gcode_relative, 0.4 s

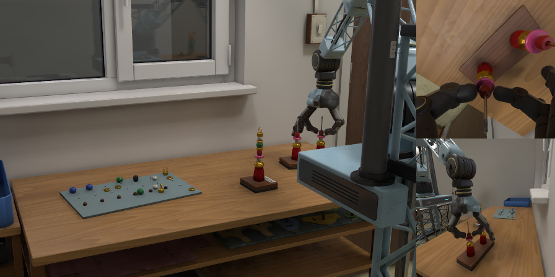R 745 -255 118, 1 1 -100, 81 58 1, 22, tips 0 -25 158, 30 95 176, 0 21 159, -30 95 176. Base. Camera -875 940 629, 88 -39 -26, -41 -91 0

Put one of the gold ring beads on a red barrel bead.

G91 G1 X-0.5 Y0.2 Z35.8 A0.0 B0.0 C0.0 S24.3
M100 (index) 0.0 24.5 -15.3
M100 (ring) 0.0 23.6 -14.3
